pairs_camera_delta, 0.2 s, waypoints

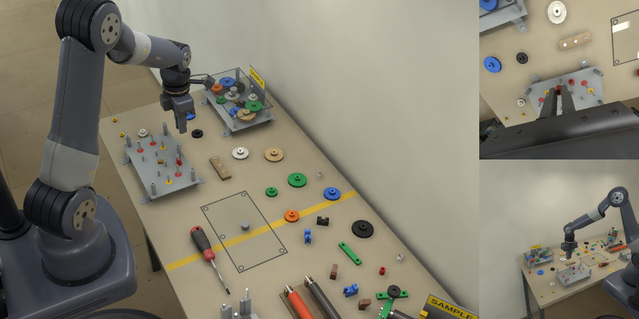R -158 -89 1457, 1 73 69, 45 61 -65, 11. Base. Camera 1907, -1 -72 -70

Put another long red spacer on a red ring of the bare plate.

position x=-54 y=-4 z=+5 rotation rx=+0.1 ry=-0.2 rz=+0.2 grip=-11 | base forward=+0 left=+0 turn_left=+0.0
